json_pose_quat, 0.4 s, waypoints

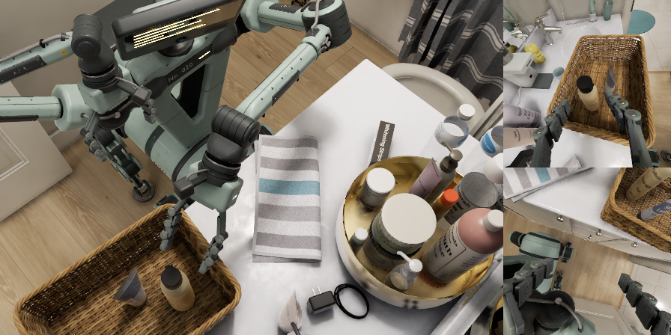R 230 -247 171, 21 -9 -97, 9 -99 11, 116. L 498 -314 191, 20 -68 -71, -96 -27 0, 69. Camera 760 -420 1016, -33 32 -89, 69 72 1
{"right": {"position": [0.230, -0.247, 0.171], "rotation": [0.052, 0.992, 0.051, 0.102], "gripper": 0.116}, "left": {"position": [0.498, -0.314, 0.191], "rotation": [0.229, 0.737, -0.558, 0.306], "gripper": 0.069}}

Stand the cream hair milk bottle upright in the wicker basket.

{"right": {"position": [0.230, -0.246, 0.171], "rotation": [0.052, 0.992, 0.050, 0.103]}, "left": {"position": [0.487, -0.275, 0.242], "rotation": [0.228, 0.737, -0.559, 0.305]}}
